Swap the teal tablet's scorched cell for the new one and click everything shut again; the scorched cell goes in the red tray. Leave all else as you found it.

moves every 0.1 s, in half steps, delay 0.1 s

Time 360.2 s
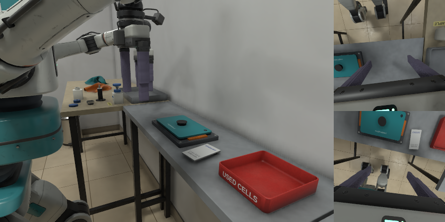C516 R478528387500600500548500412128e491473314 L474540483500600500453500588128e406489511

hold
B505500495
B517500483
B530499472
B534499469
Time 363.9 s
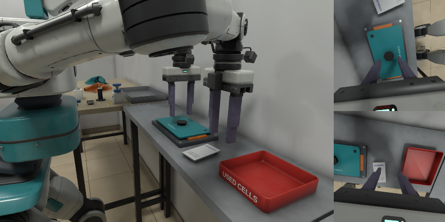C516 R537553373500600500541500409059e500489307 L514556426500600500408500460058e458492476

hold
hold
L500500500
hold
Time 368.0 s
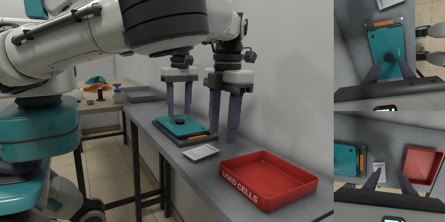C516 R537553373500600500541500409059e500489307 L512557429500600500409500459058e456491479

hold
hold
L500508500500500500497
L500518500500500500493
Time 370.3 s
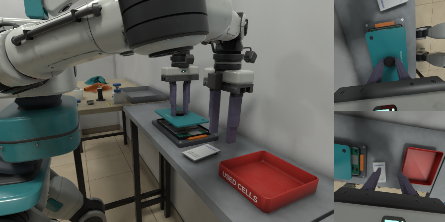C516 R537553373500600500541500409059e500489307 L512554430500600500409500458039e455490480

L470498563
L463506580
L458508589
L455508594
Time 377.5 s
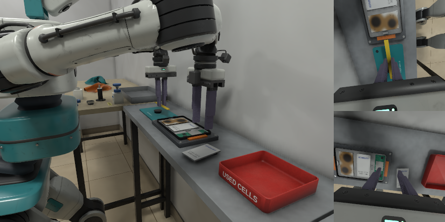C516 R525555406500600500541500409059e507487331 L491557476501600499409501459013e428493515

R469504593e503492583 L463502580
R469504593 L472500558
R469504593 L483500536
R469504591 L493500517
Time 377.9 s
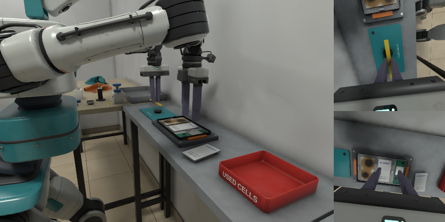C516 R518556427500600500541500409059e507486350 L486557488501600499409501459013e418494521

R472506586
R477512566
R484520545
R492526525
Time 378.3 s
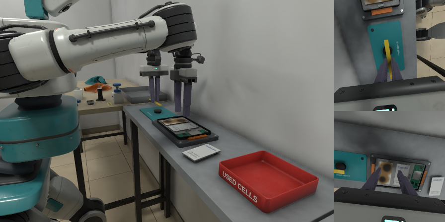C516 R514558439500600500541500409059e504489365 L486558488501600500409500459013e418494521

R497524512
R501514503
hold
hold
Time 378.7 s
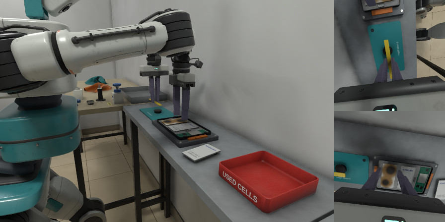C516 R514561441500600500541500409059e504490366 L486557488501600500409501459013e418494521

hold
R500510500
R500520500
R498522499
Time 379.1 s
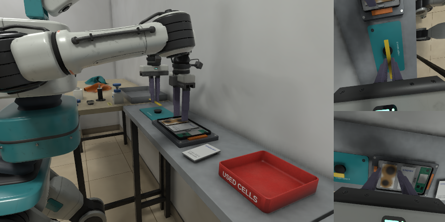C516 R514564441500600500541500409059e504491366 L486557488501600500409501459013e418494521

R497518501500498500500
R500512500
hold
R502504501500500500491
hold
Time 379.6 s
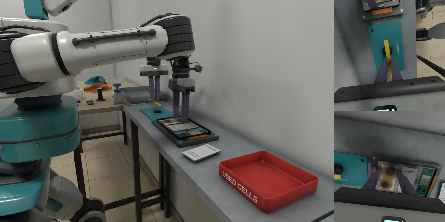C516 R513566441500600500542500409059e504492366 L486557488501600500409501459013e418494521

hold
L500500500
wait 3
R500504500500500500495
hold
hold
R500492500
R501478498
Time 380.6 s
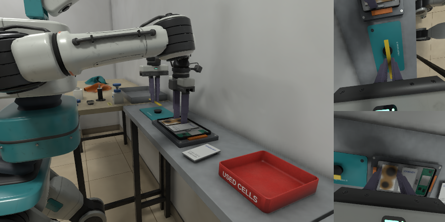C516 R514566441500600500542500409053e504492366 L486557488501600500409501459013e418494521

R502454496
R503444493
R511456479
R522474461500502500500e507480462
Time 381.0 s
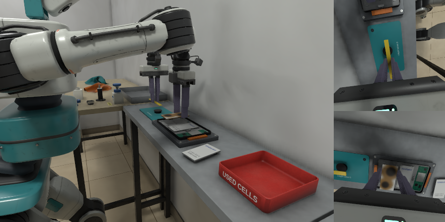C516 R514556440500600500542500409053e504488364 L486557488501600500409501459013e418494521

R533488436
R542496418499502502500
R546500408499502502500
R546500407
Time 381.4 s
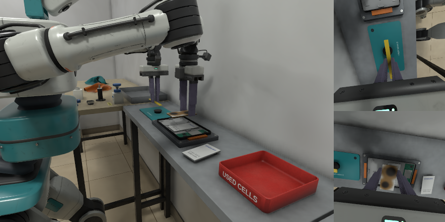C516 R522554425500600501540501409053e507487348 L486557488501600500409501459013e418494521

R546500407498502499500
R548500409498504499500
R548500409e493498428
R546500407500504500500
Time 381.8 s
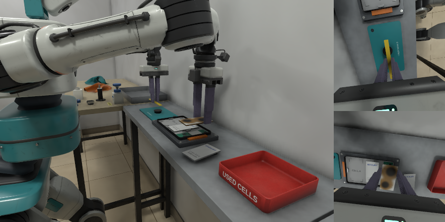C516 R534554402500600500539500408053e507487331 L486558488501600500409500459013e418494521

R546498407
R546500407497502501500
R546500407497502501500
R548500409498502499500
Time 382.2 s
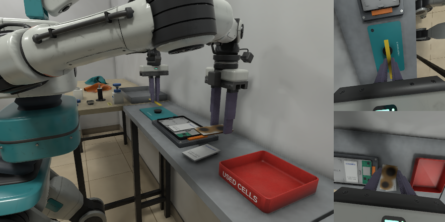C516 R543554384499600500537500407053e504489317 L486557488501600500409501459013e418494521

R548500407498504499500
R546500407
R546500408500502500500e483500463
R544500412
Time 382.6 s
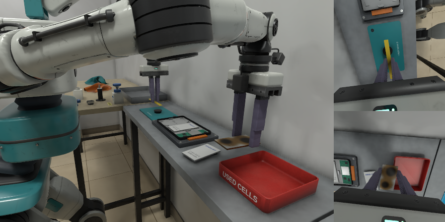C516 R553554363499600500535500406053e501491308 L486557488501600500409501459013e418494521

R537502429499502497500
R527510449498504499500
R516516470
R506520490
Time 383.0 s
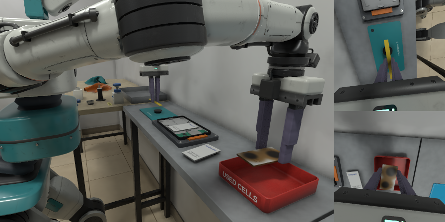C516 R560556349499600500533500406053e500492305 L486557488501600500409501459013e418494521

R501514498
hold
hold
R500500500
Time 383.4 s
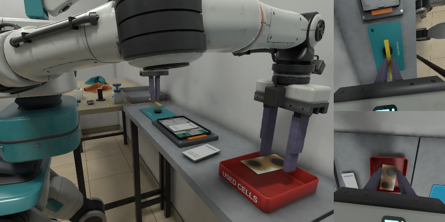C516 R561558348500600500533500406053e500493305 L486557488501600500409500459013e418494521

R500502500
R500512500
R500524500
R500540500
R500546500
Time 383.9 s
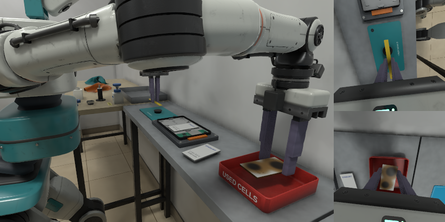C516 R561562348500600500533500406053e500495305 L486557488501600500409501459013e418494521

R500538500
R500524500501500498510
R500510500501500498509
hold
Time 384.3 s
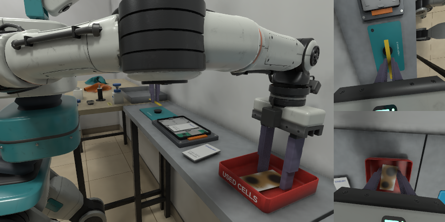C516 R561569348500600500533500406053e500497304 L486557488501600500409501459013e418494521

hold
hold
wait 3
R500488500
R500472500
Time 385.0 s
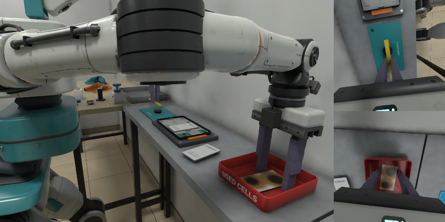C516 R561569348500600500533500406062e500497304 L486557488501600500409501459013e418494521

R498450504
R494440509500498500500
R482452518500496500500
R469472535500492500503
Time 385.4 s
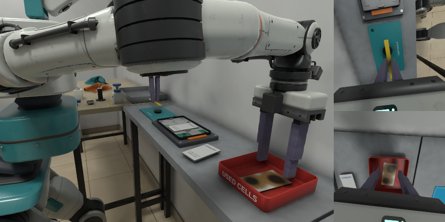C516 R560558349500600500534500406062e499493304 L486557488501600500409500459013e418494521

R452488554500488500500e499488502
R437498570499484502504e501488507
R431502575499484502500e506492513
R430504577502484501505e507492516
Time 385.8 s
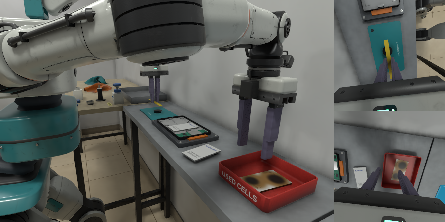C516 R546556364500600499544499410066e500491305 L486557488501600500409500459013e418494521

R432502578502482501500e509492521
R434504572500484500500
R448514559499488502500
R465524540501490503500
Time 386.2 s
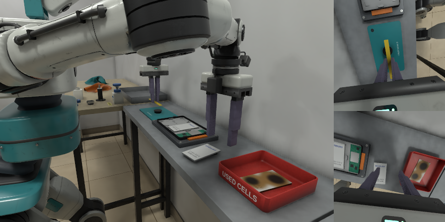C516 R532557379501600499555499416067e502490311 L486557488501600500409501459013e418494521

R481530520
R493528508
R497518501
R499506502
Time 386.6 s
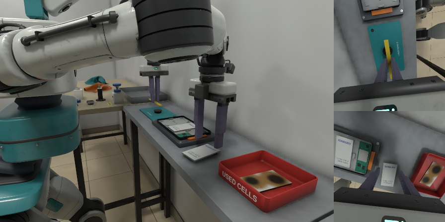C516 R530563382500600500557500418067e503492312 L486557488501600500409501459013e418494521

hold
hold
R501510498
R502518496500500500496
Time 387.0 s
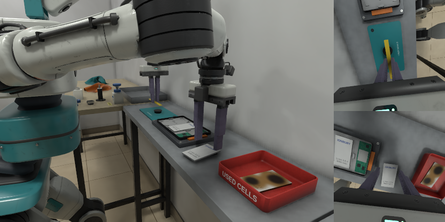C516 R530564382500600500556500417067e503492312 L486557488501600500409501459013e418494521

R502522496
R501520498
R500512500
hold
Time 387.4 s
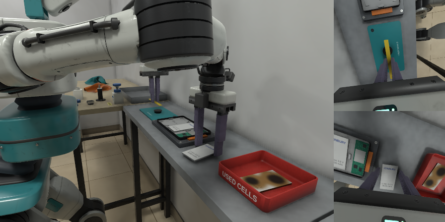C516 R530568382500600500557500417063e503494312 L486557488501600500409501459013e418494521

R500500500
R500500500500500500487
hold
hold
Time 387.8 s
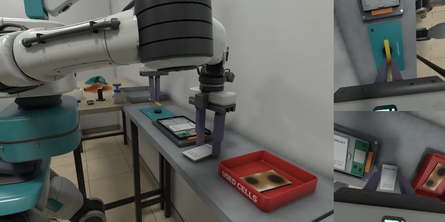C516 R530568382500600500556500417053e503494312 L486557488501600500409501459013e418494521

hold
R500500500500500500495
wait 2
R500486500
R499472502
R499458508
R494454519500502500500
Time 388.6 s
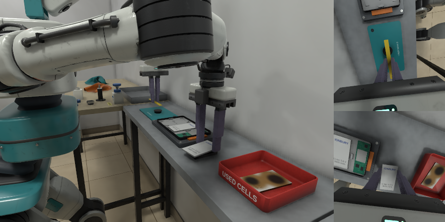C516 R530562383500600500556500417053e503492312 L486557488501600500409501459013e418494521

R487466542498504499500
R483484562498506499500e515480558
R478494582497506501500
R472498595497508501500
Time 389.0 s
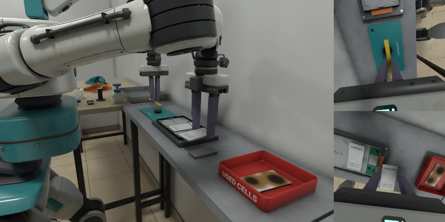C516 R526557395500600499553499415053e506488324 L486557488501600500409501459013e418494521

R470500600498508499500
R470500600500508500500
R473500599500508500500
R473500599498508499500
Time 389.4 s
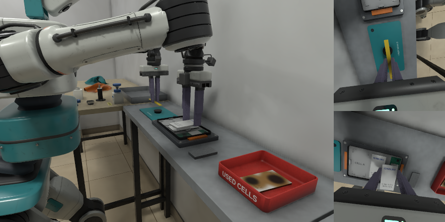C516 R520557417499600497548497412053e508488346 L486557488501600500409501459013e418494521

R472500596498508499500e484494597
R474500591500508500500
R480506572501506498500
R486514550501504498500
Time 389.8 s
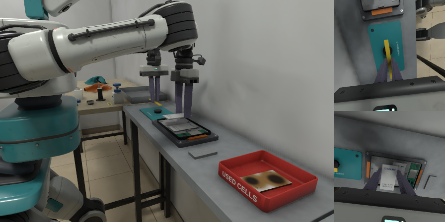C516 R514558438500600495542496410053e504488366 L486557488501600500409501459013e418494521

R493522527
R495524511
R499514502
R500504500
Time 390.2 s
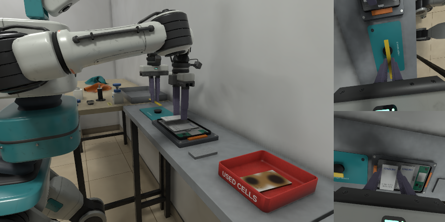C516 R513562440500600495542496409053e503490369 L486557488501600500409501459013e418494521

hold
hold
R500508500
R500516500
R500514500
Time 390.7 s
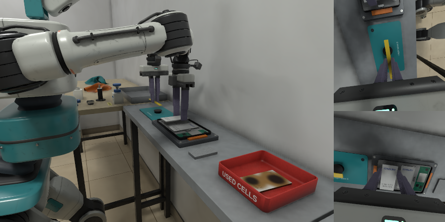C516 R513563440500600495542496409053e503491369 L486557488501600500409501459013e418494521

R500508500
R502504501
R504502502
R504500502501500498500
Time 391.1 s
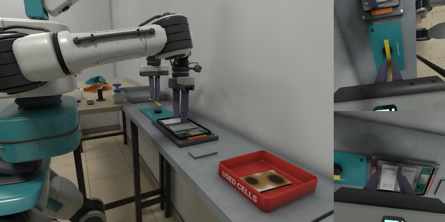C516 R514565441500600495542496409053e503492369 L486557488501600500409501459013e418494521

R500502500502500496500
R499502502
R497500503
R497502503504500502500
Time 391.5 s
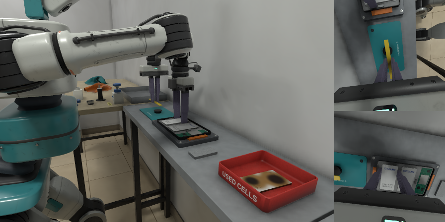C516 R514565441502600496542496409053e503491369 L486557488501600500409501459013e418494521

R498502499507500503500
hold
R501502498502500501500
hold
